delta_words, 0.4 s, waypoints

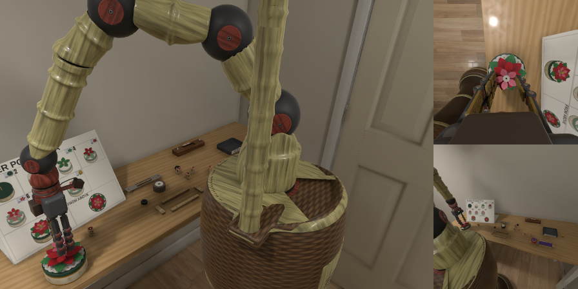R -422 696 672, 0 100 -1, -74 0 67, 47. Camera 1612, 2 47 88, 100 -4 0

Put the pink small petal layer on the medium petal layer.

R left 1 down 10 tipaway 0 close 9
